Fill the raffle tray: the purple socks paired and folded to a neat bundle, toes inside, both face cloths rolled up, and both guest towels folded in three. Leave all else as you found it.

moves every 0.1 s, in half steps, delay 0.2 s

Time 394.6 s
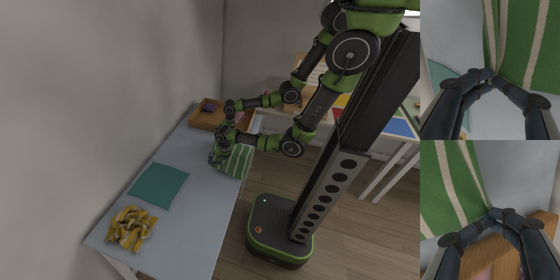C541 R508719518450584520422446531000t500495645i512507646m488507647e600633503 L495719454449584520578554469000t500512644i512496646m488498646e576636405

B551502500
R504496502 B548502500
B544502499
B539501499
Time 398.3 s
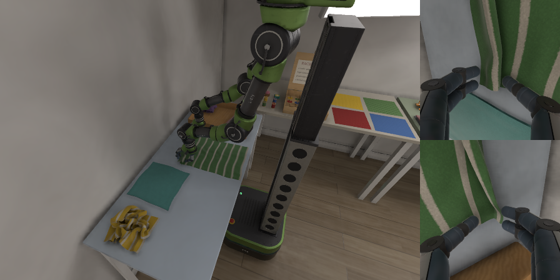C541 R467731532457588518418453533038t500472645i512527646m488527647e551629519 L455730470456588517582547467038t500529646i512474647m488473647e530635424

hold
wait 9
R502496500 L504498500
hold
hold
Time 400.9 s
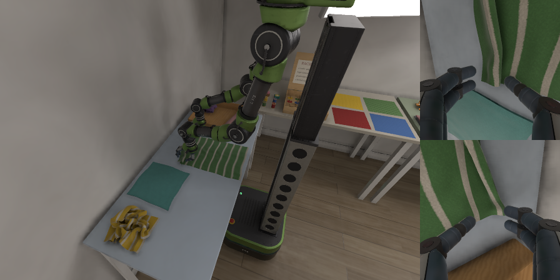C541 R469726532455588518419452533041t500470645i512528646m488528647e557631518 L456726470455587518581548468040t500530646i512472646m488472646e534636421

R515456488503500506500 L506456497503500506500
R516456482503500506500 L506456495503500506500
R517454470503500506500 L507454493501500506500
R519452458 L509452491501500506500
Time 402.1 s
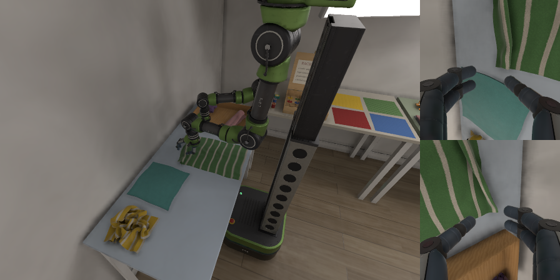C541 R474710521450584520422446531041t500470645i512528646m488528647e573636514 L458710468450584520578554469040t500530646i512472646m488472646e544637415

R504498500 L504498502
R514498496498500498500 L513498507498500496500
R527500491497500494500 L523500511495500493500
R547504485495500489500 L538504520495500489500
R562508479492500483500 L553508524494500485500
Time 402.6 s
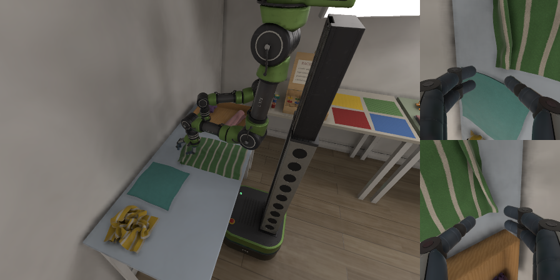C541 R475710520450585520421447531041t500470645i512528646m488528647e574636514 L459710468451585520579553469040t500530646i512472646m488472646e543637415

R570514478492498479500 L563510523492498481500
R568516482491498477500 L567514519491500477500
R569522488489500475500 L566520515489500473500
R566526496489500473500 L566526511489500471500
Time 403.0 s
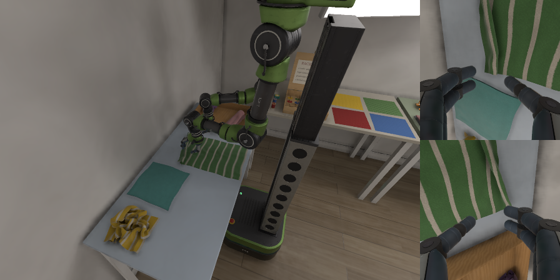C541 R485711517459590516416456533041t500470645i512528646m488528647e579637514 L468711472458590516583544467040t500530646i512472646m488472646e543637416

R557526504489500475500 L557526506491500473500
R545522505492500479500 L545522503494500479500
R529512505 L528514501
L516506498497500494500
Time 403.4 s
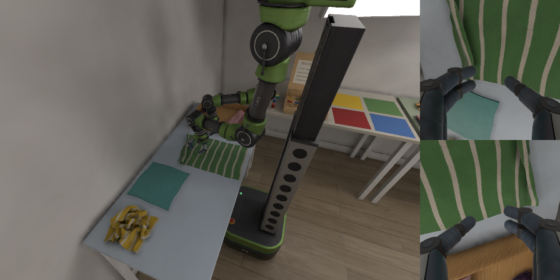C541 R496716516473596510411471535041t500470645i512528646m488528647e579637514 L479716473473596510589529465040t500530646i512472646m488472646e541637418

hold
R502500498500500498500
hold
hold
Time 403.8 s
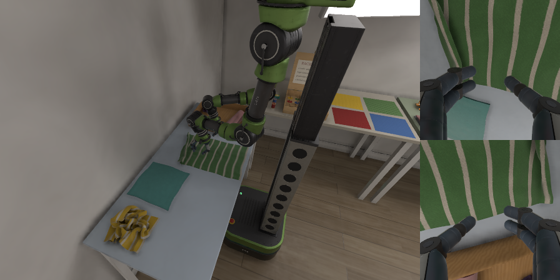C541 R499717517476597509410475536041t500470645i512528646m488528647e579637515 L482717473477597508590525464040t500530646i512472646m488472646e541637419

hold
R502498500
hold
B500505500
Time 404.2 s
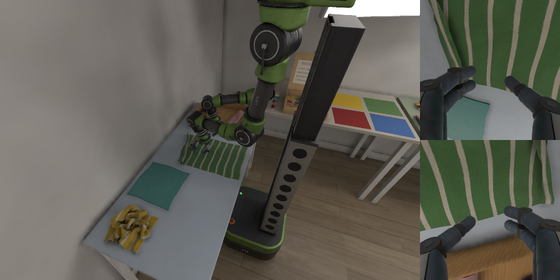C541 R498717516477597508410476536041t500470645i512528646m488528647e579637515 L481717473477597508590525464040t500530646i512472646m488472646e541637419

B501514500
B503524501
L497500492 B504533501
B504542501
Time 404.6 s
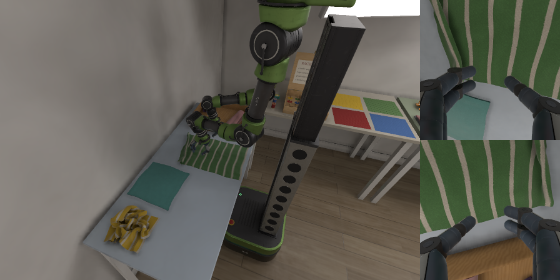C541 R497717512477597508410476536041t500470645i512528646m488528647e576637510 L480717469477597508590525464040t500530646i512472646m488472646e538637414

B505549501
B506554501
B506559501
B506562502
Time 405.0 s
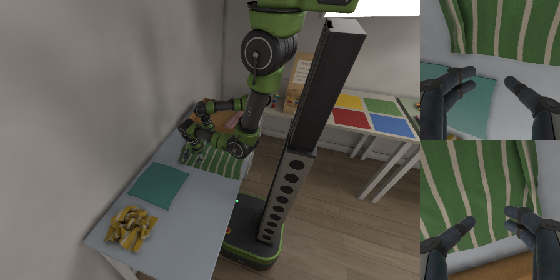C541 R486717493477597508410476535041t500470645i512528646m488528647e566637491 L469717449477597508590525465040t500530646i512472646m488472646e528637395

B506563502
B506562502
B506561501
B506558501
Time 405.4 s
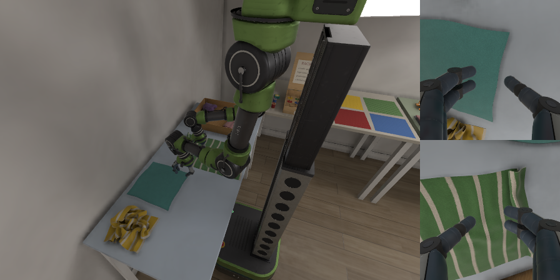C541 R473717467477597508409476535041t500470645i512528646m488528647e553637466 L456717424477597508590525465040t500530646i512472646m488472646e516637370

B506553501
B505547502
B504539501
B503531501
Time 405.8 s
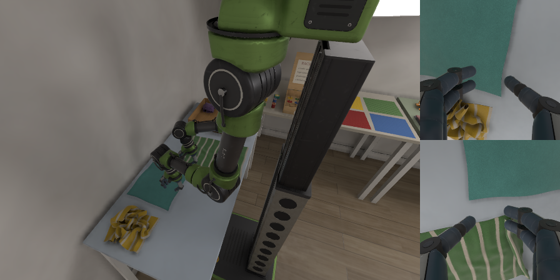C541 R461717445477597508409476534041t500470645i512528646m488528647e542637445 L445717402477597508591525466040t500530646i512472646m488472646e505637349

B502522501
B501512500
hold
hold
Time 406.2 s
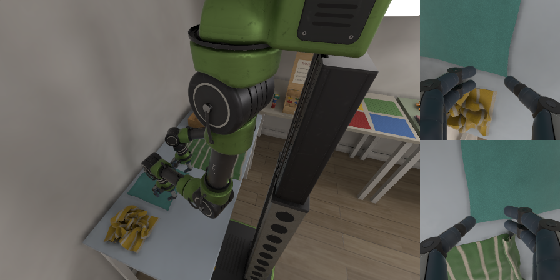C541 R456717436477597508409476534041t500470645i512528646m488528647e537637436 L440717393477597508591525466040t500530646i512472646m488472646e500637340

hold
hold
hold
hold
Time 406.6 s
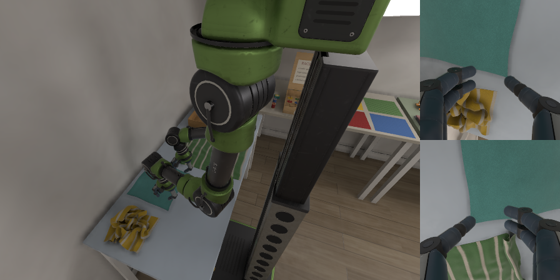C541 R457717437477597508409476534041t500470645i512528646m488528647e537637436 L440717394477597508591525466040t500530646i512472646m488472646e500637340

R500506500500500496500t500501500i500499500m500498500 L498508500500500496500t500498500m500501500
R500516504497500492500t500506499i500495499m500495499 L497518506497500492500t500493498i500504499m500505499
R499530510494502487500t500502500i500498500m500498500 L491530513494502487500t500497499i500501500m500502500
R497540512494502483500t500507499i500494499m500494499 L490538515494502481500t500493498i500505499m500505499
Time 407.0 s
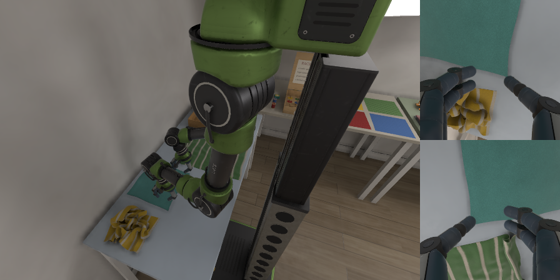C541 R456718437479597508409477534037t500472645i512527646m488526647e535637436 L440718393479597508591523466037t500527645i512473646m488473646e499637341

R495542511494502479500t500499501i500501501m500501501 L489542513494502479500t500502501i500500501m500499501
R497542508494502479500t500498501 L491540509494502479500
R498538504494502483500 L494538505494502483500i500498501
R500536502494502487500m500502500 L498534502496502486500m500499500
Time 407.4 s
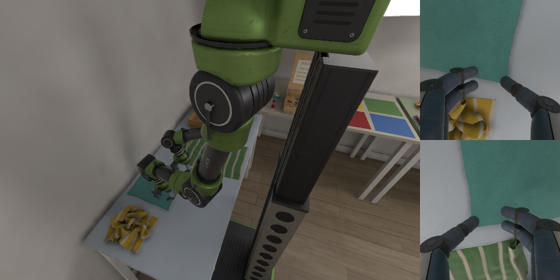C541 R456725439490599504407489536034t500474645i512525647m488525647e525634437 L438726396490599504593511464033t500525645i512474646m488475647e488634349

R502532502497500490500i500501500 L500532502497500488500t500501500
R502530502497500490500 L502530502497500490500
R502524502497500492500 L500524502497500492500
R500516500 L502516500
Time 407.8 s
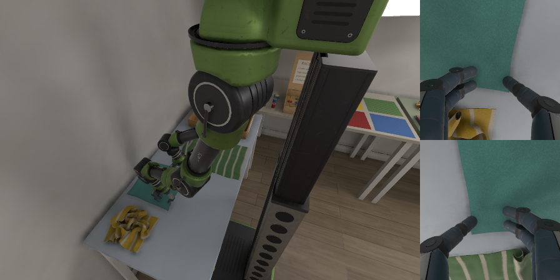C541 R456732439497600501407497537037t500473646i512526647m488527647e515632438 L438732396498600501593503463036t500527645i512474647m488474647e480630356

R500508500 L500508500
R502502498500500498500
hold
Lm500499500
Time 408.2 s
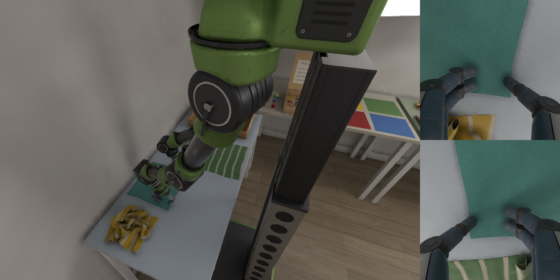C541 R456734439500600500407500537037t500473646i512526647m488527647e511630439 L438734397500600501593500463036t500527645i512474647m488474647e477628358

R502500500
hold
hold
R502502500 L502502498
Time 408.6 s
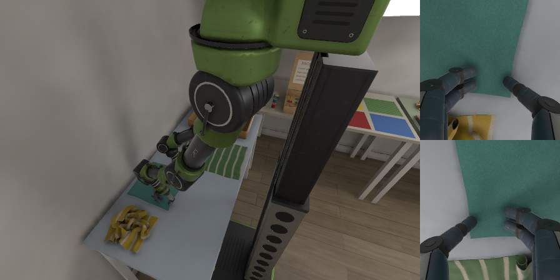C541 R456734439500600500407500537037t500473646i512526647m488527647e511630439 L438734397500600501593500463036t500527645i512474647m488474646e477628358

Lt500501501
R502502500
R502502500m500500499
hold
Ri500501500
hold
Ri500501500
Rm500500501 Lt500501500
Rt500505500i500497500m500498501 Lt500495500i500504500m500503500
R502502500i500496501m500497501 L502504498t500494500i500505500m500504500
Rt500506499m500496500 Lm500504500
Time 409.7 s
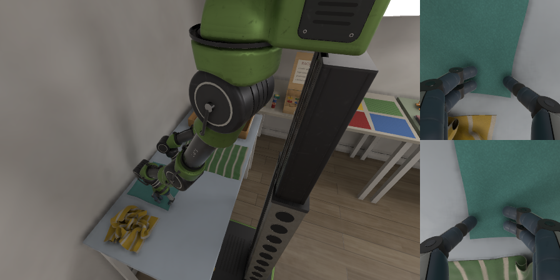C541 R456734439500600500407500537036t500473646i512526646m488526646e510629439 L438734397500600501593500463036t500527646i512474647m488474646e476628358

R504504500t500506500i500495500m500495500 Lt500494500i500505500m500504500
Rt500505500i500494500m500495500 Lt500494500i500505500m500504500
Rt500505500m500495500 Lt500494500i500505500m500504500
Rt500505500i500495500m500495500 Lt500494500i500505500m500504500
